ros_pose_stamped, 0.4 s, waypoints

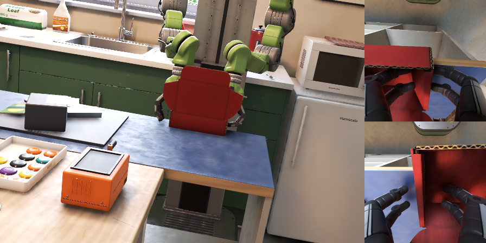R 472 -97 17, 17 0 -99, -3 100 -1, 66, tips 18 -41 142, 18 41 142, -18 41 143, -18 -41 143. L 438 72 15, 31 -1 -95, -3 100 -2, 36, tips 18 18 131, 18 -34 132, -18 -27 131, -18 19 131. Base. Camera 1889 56 452, -95 -8 -29, -13 98 14
right_pose: {position: {x: 0.4724, y: -0.0974, z: 0.0170}, orientation: {x: -0.016, y: 0.996, z: -0.001, w: 0.084}}
right_gripper: {position: 0.0657}
right_thumb: {thumb_x: 0.0184, thumb_y: -0.0408, thumb_z: 0.1422}
right_index: {index_x: 0.0184, index_y: 0.0409, index_z: 0.1421}
right_middle: {middle_x: -0.0184, middle_y: 0.0413, middle_z: 0.1428}
right_ring: {ring_x: -0.0184, ring_y: -0.0415, ring_z: 0.1426}
left_pose: {position: {x: 0.4384, y: 0.0724, z: 0.0145}, orientation: {x: -0.018, y: 0.987, z: -0.010, w: 0.157}}
left_gripper: {position: 0.0357}
left_thumb: {thumb_x: 0.0182, thumb_y: 0.0181, thumb_z: 0.1307}
left_index: {index_x: 0.0184, index_y: -0.0336, index_z: 0.1320}
left_middle: {middle_x: -0.0184, middle_y: -0.0271, middle_z: 0.1313}
left_ring: {ring_x: -0.0184, ring_y: 0.0185, ring_z: 0.1307}
base: {forward: 0.0000, left: 0.0000, turn_left: 0.000}

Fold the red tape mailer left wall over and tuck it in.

right_pose: {position: {x: 0.4699, y: -0.0984, z: 0.0024}, orientation: {x: -0.014, y: 0.996, z: -0.021, w: 0.087}}
right_gripper: {position: 0.0837}
right_index: {index_x: 0.0184, index_y: 0.0589, index_z: 0.1451}
right_ring: {ring_x: -0.0184, ring_y: -0.0414, ring_z: 0.1427}
left_pose: {position: {x: 0.4397, y: 0.0750, z: 0.0136}, orientation: {x: -0.022, y: 0.987, z: -0.033, w: 0.157}}
left_gripper: {position: 0.0329}
left_thumb: {thumb_x: 0.0182, thumb_y: 0.0192, thumb_z: 0.1292}
left_index: {index_x: 0.0184, index_y: -0.0281, index_z: 0.1305}
left_middle: {middle_x: -0.0184, middle_y: -0.0220, middle_z: 0.1289}
left_ring: {ring_x: -0.0184, ring_y: 0.0140, ring_z: 0.1287}
base: {forward: 0.0001, left: 0.0001, turn_left: 0.000}
